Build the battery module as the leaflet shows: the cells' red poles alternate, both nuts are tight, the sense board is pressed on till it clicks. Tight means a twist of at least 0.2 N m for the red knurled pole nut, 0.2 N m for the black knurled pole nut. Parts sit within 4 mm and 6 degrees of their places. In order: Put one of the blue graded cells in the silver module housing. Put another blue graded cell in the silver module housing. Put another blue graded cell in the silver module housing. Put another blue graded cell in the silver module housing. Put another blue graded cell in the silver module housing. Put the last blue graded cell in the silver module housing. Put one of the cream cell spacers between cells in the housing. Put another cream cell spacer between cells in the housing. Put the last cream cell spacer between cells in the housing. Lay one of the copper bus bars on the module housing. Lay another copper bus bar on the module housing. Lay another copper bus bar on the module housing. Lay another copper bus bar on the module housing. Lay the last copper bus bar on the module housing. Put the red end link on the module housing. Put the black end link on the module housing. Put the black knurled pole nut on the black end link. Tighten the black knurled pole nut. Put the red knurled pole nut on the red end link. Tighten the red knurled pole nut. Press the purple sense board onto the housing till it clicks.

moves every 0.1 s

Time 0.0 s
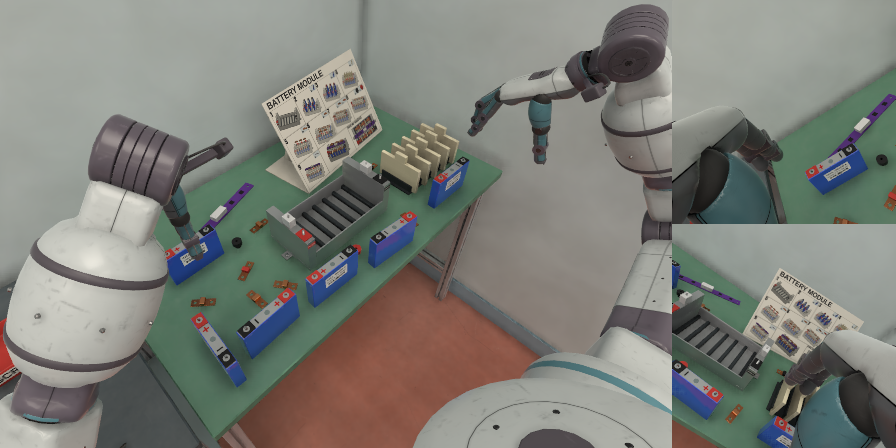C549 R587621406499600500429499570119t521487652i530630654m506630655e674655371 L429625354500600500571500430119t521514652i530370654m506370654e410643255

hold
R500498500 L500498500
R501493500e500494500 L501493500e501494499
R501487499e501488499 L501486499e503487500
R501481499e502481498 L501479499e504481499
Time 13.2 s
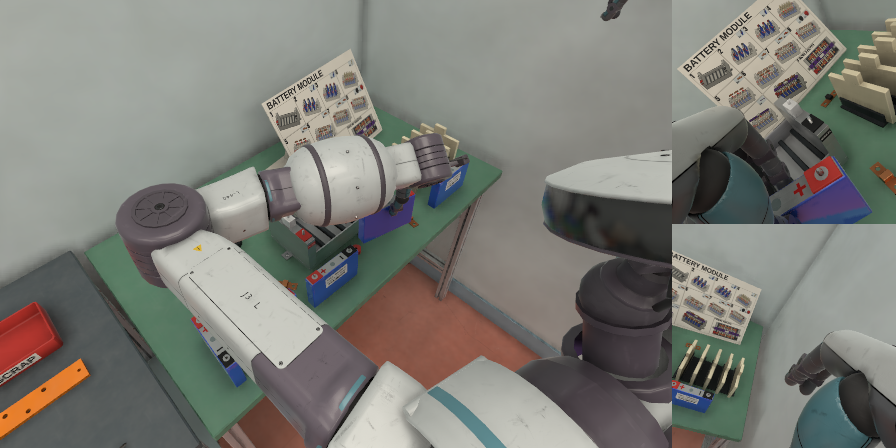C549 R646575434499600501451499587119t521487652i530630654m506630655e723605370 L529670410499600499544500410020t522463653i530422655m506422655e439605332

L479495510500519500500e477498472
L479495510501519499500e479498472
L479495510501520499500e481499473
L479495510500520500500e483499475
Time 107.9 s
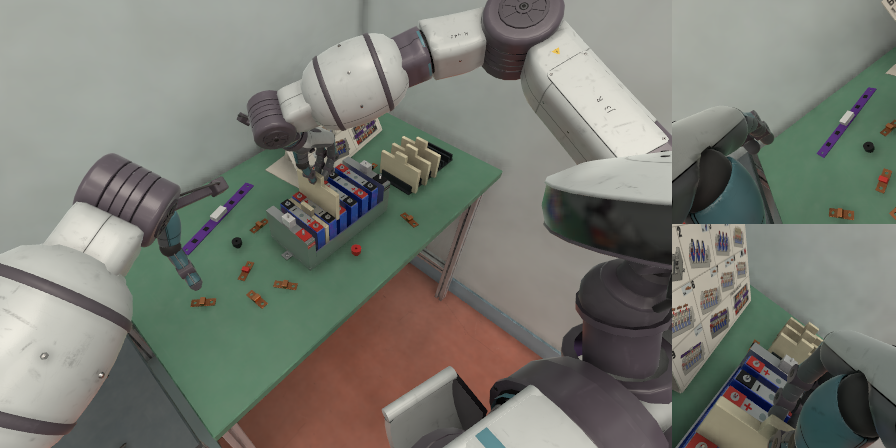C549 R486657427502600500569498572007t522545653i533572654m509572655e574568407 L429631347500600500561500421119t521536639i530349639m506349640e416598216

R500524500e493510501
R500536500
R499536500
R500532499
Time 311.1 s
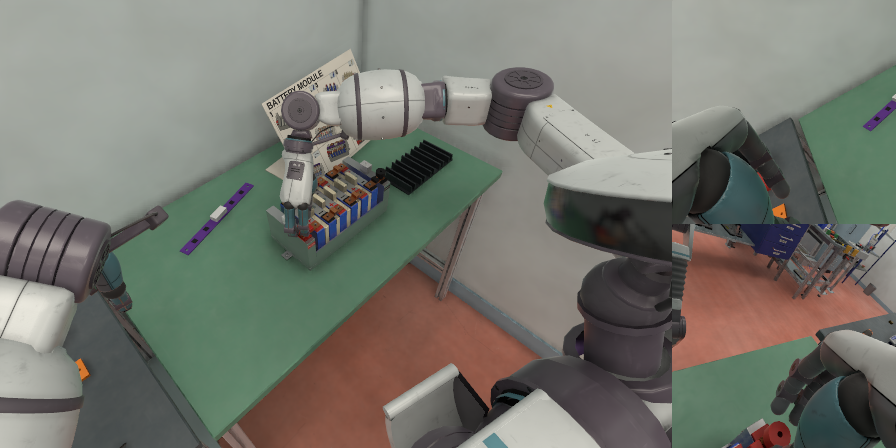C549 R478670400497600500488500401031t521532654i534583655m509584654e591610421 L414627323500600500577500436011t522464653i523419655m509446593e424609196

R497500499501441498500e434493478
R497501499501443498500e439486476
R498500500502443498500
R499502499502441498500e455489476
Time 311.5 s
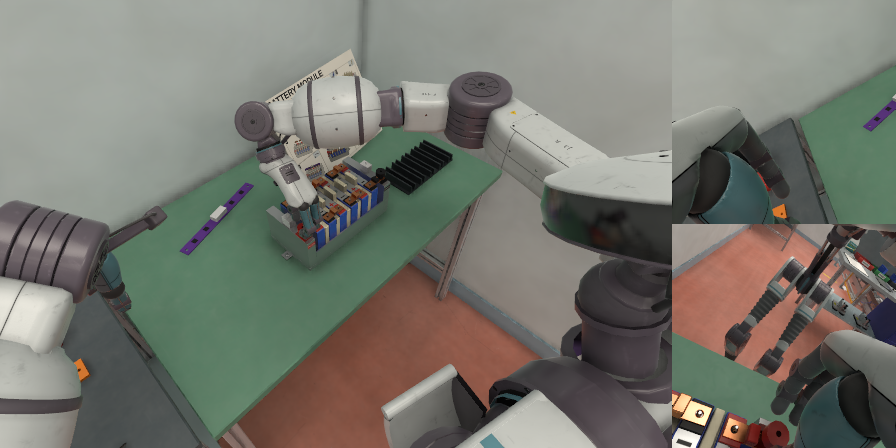C549 R478671400498600498565500424031t521532654i534583655m509584654e568608413 L414627322500600500577500436011t522464653i523419655m509446593e424610196

R499505499502444498500e465481479
R498503499502453499500e473472483
R499502499502467499500
R500500500502483499500
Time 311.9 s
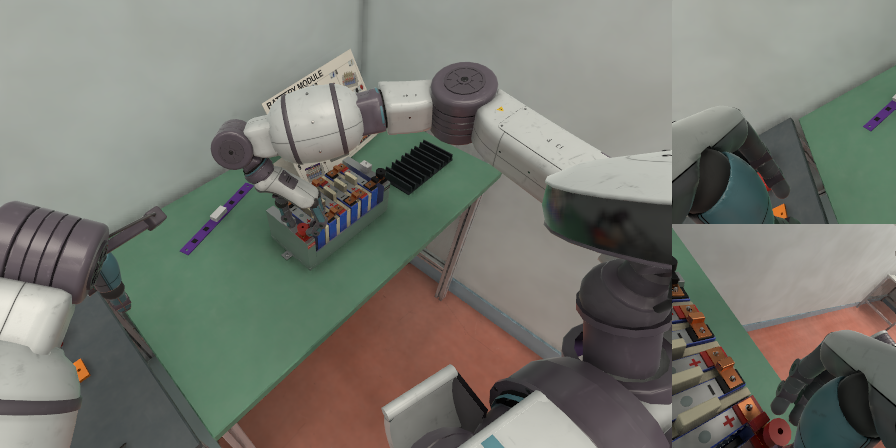C549 R477672399499600498596500473031t521532654i534583655m509584654e558600406 L414627322500600500577500436011t522464653i523419655m509446593e424609196

R501501501502495499500
hold
R500501500
hold
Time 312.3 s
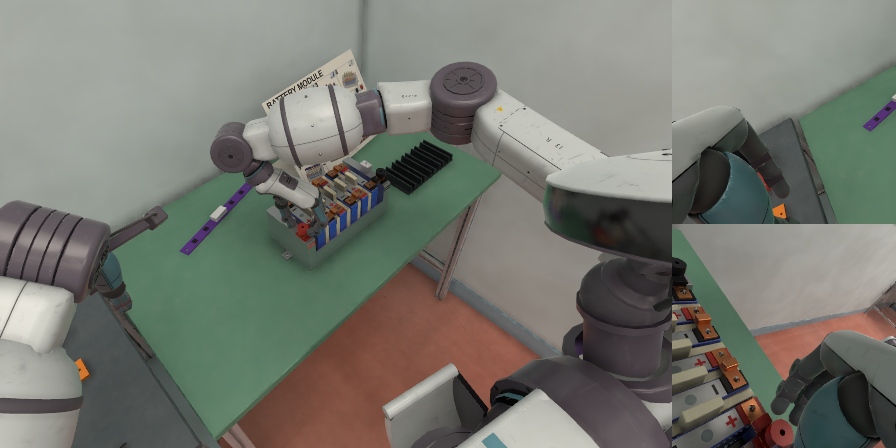C549 R477672399500600500597500475031t521532654i534583655m509584654e557600406 L414627323500600500577500436011t522464653i523419655m509446593e424609196

hold
R500500499
hold
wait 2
R500501500t500504500i500496500m500498500
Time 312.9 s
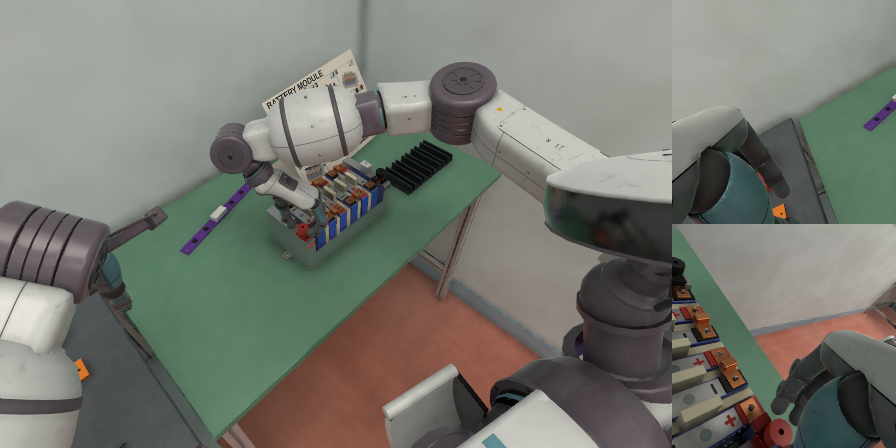C549 R477672399500600500597500475031t521532654i534583655m509584654e557600406 L414627323500600500577500436011t522464653i523419655m509446593e424609196

Rt500506500i500495500m500496500
R500502501t500506500i500494500
R500501501500502500500t500506500i500494500m500496501
R500501500500514500500t500500499i500494500m500496501e503502502
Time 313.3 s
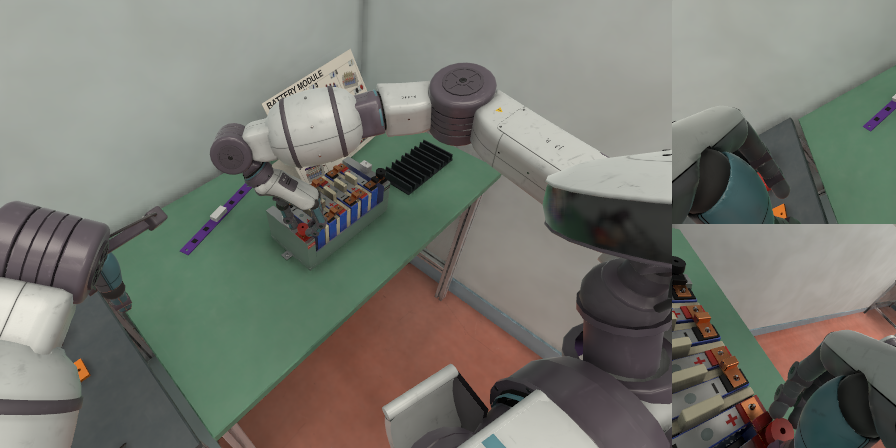C549 R477673399500600500596500474021t521537654i534577655m509580655e557600406 L414627322500600500577500436011t522464653i523419655m509446593e424609196

R501501500500530500500i500499500m500495500
R501501501500545500500t500503499i499497499m500499499e519511512
R501501501499555501500t501513498i498494498m500496498e529510518
R501500501499560501500t503521495i498490497m500493497e541506522
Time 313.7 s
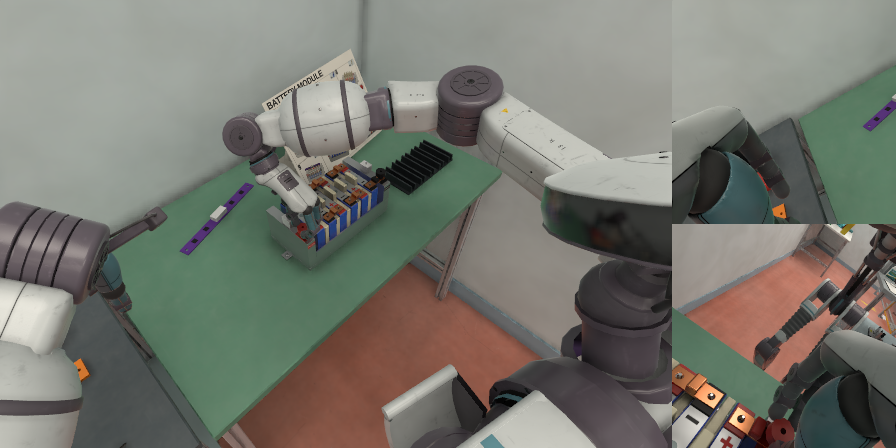C549 R478673399500600501566501425018t520538653i534576655m509577654e564603410 L414627322500600500577500436011t522464653i523419655m509446593e424610196

R502500500499561501500t504526492i498487496m499490496
R502500499499561501500e559503525
R502500499499561501500i497487496m500490496e562496523
R501499499499559501500e562487518
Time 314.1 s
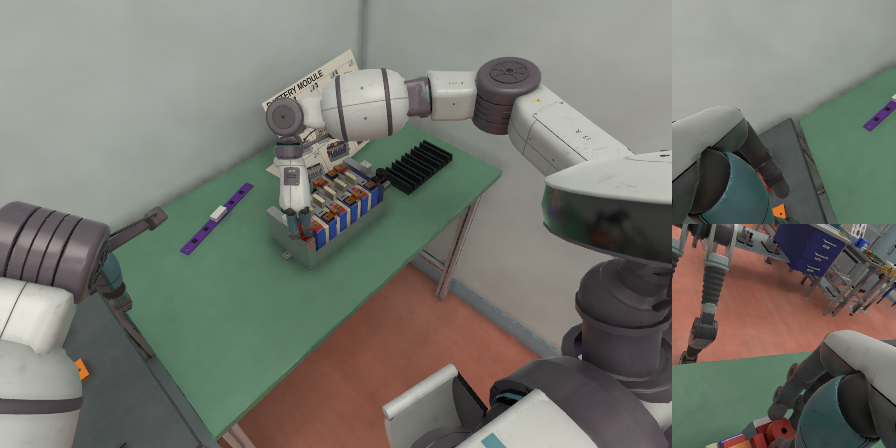C549 R478673400501600502485502401016t520539653i534575655m508576654e585603419 L414627323500600500577500436011t522464653i523419655m509446593e424610196

R501499499499556502500e558481513
R502499499499550503500e549474508
R502500499499545502500
R501500499499541502500e523456497
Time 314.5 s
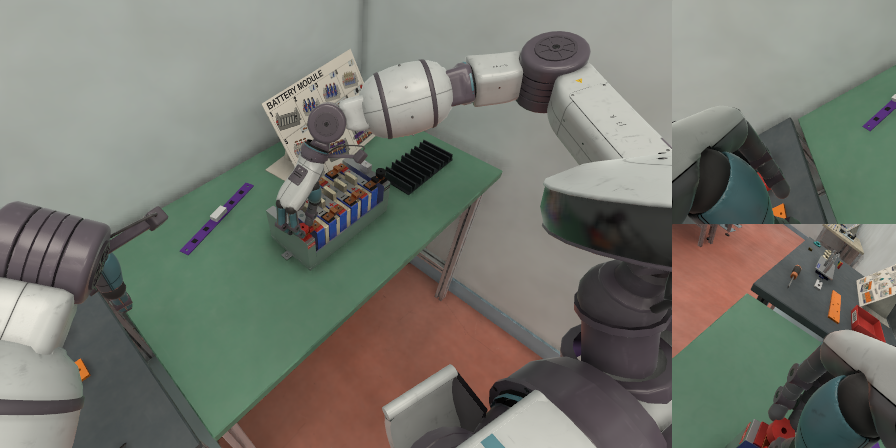C549 R478673399501600501423501437016t520540653i534575655m509576654e604593423 L415627322500600500577500436011t522464653i523419655m509446593e424610196

R501499499500535502500
R501500498500527501500
R501500498500523500500e491450484
R501500498501522500500
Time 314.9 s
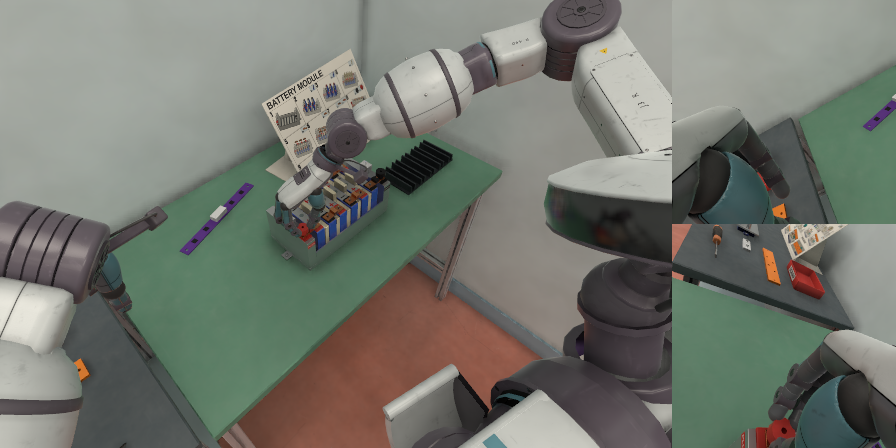C549 R478673399500600500403500475016t520540653i534575655m509576655e605573418 L414627323500600500577500436011t522464653i523419655m509446593e424609196

R501500498501522500500e466426462
R501500499501520500500
R501500499501515500500e459441455
R502500499501510499500t506524492i498486495e470462466
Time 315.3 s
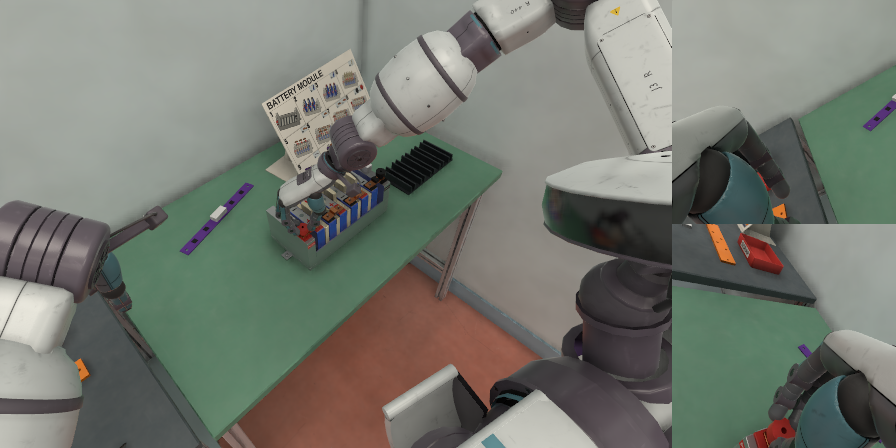C549 R478673399499600500400499503016t519540653i534575655m509577655e591546402 L414627322500600500577500436011t522464653i523419655m509446593e424610196

R502500500500508499500e480477477
R502501499500508499500
R502500498501509499500e507506507
R502500498501509499500
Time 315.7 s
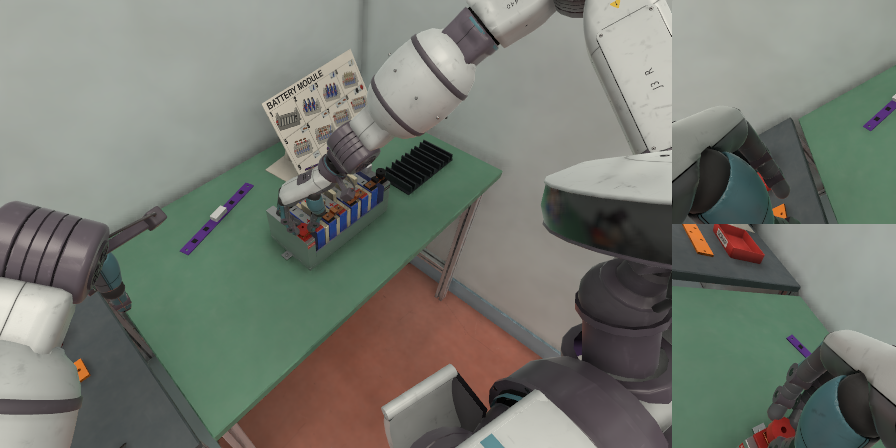C549 R478673399500600500401500515015t520540653i535575655m509577655e588542399 L414627322500600500577500436011t522464653i523419655m509446593e424609196

R501500498501508500500e517519518
R501500498500508500500
R501500499500508500500
R501500498501509499500
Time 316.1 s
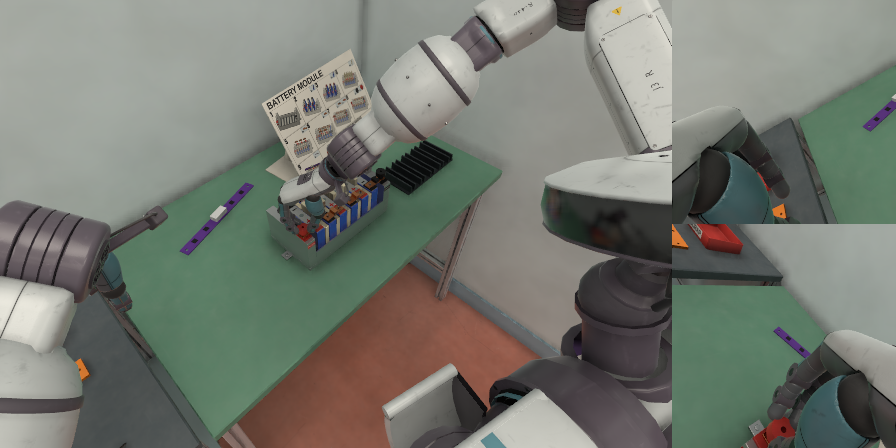C549 R478673399499600500404499527015t521540653i535575655m509577655e593549405 L414627323500600500577500436011t522464653i523419655m509446593e424610196

R501500498501509499500
R501500498500508500500
R501500499500508500500
R501500498500519499500
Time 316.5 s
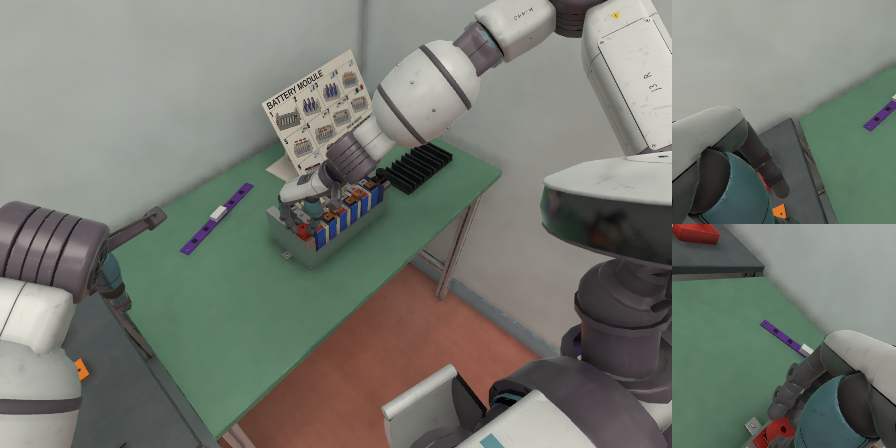C549 R478673399499600500408499539015t521540653i535575655m509577655e594551407 L414627323500600500577500436011t522464653i523419655m509446593e424610196

R500500498501535499500e482504497
R500500498501548499500e467501490
R499500499501555499500e454497482
R499500500501559499500t505523493m499489495e446499477
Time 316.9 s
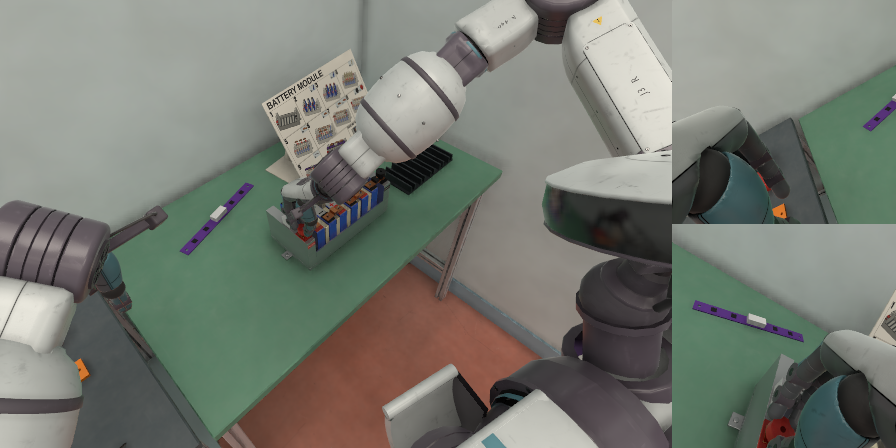C549 R478673399499600499448500585015t521540653i535575655m509576654e583553404 L414627322500600500577500436011t522464653i523419655m509446593e424609196

R499500500501560498500e443505475
R499500500501560498500e446510476
R498500500501557498500e455523486
R498500501501554498500e467537499
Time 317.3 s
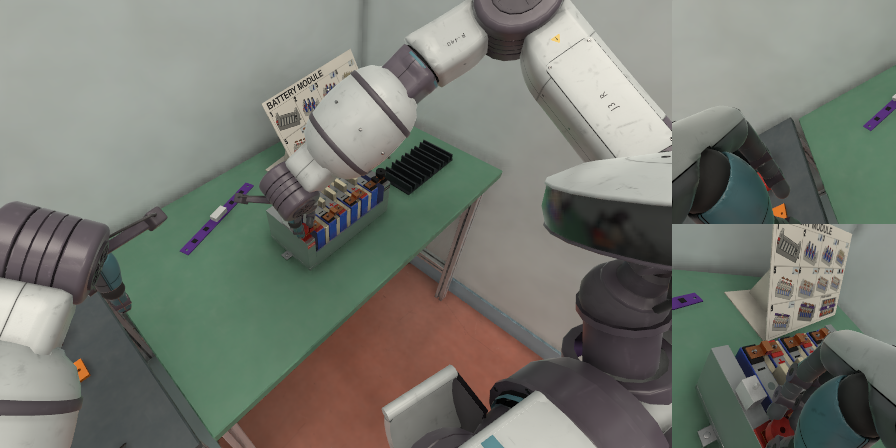C549 R477673399498600499530501595015t522540654i535575655m509576654e564557396 L414627322500600500577500436011t522464653i523419655m509446593e424610196

R499500501500553498500e477549509
R499500501500553498500e482555512
R499500501500546498500
R499500501500534498500e484516495
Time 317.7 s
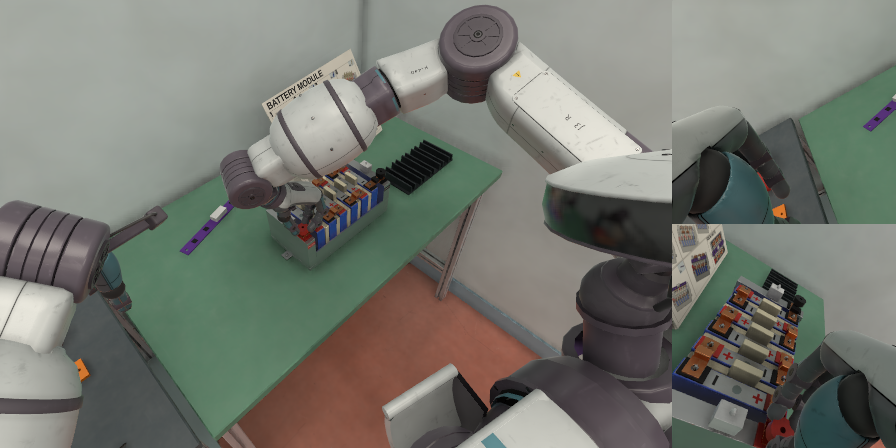C549 R477673399499600499586502552015t522540654i535575655m509576654e556576400 L414627323500600500577500436011t522464653i523419655m509446593e424609196

R500501500500526498500e477476473
R500500501500518499500e476463466
R500499501501509500500t504524492m500492497
hold
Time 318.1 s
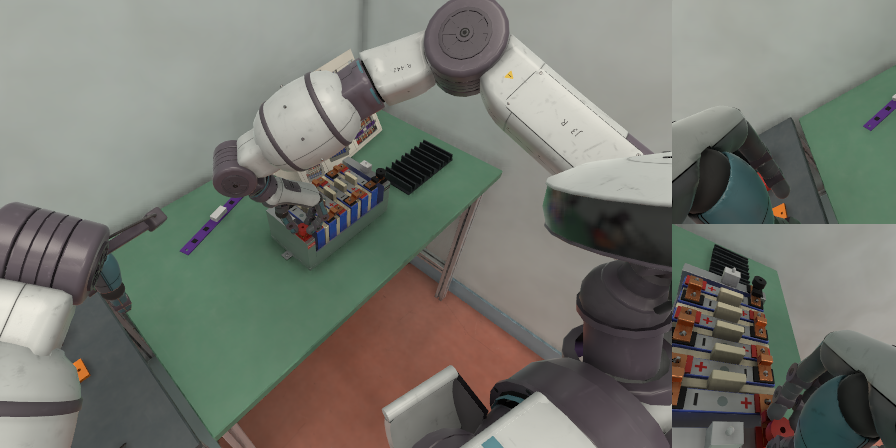C549 R477673399499600500596501527015t522540654i535575655m509575654e549567391 L414627322500600500577500436011t522464653i523419655m509446593e424610196

Rt504520493i496487495m500493497
Rt503518494i497488496m500494497
R500499501500500499500t502509498i499495499m500497499
Rt500501500i501500500m500500501
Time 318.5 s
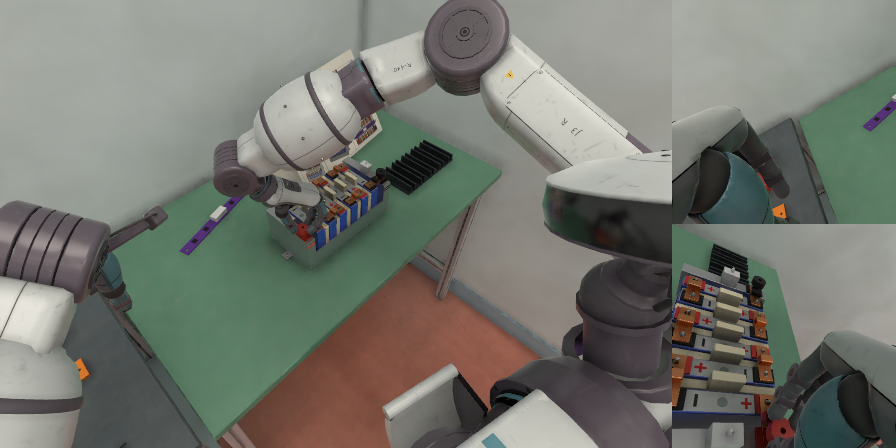C549 R477673399499600500596501526016t522539654i535575655m509576654e549567391 L414627322500600500577500436011t522464653i523419655m509446593e424610196

R500498501t501500500i500501500m500501500
hold
R501498500500491500500t501500500i500501500m500501500e506502506
R500497500500477500500t500499500i500502500m500502500e516509517
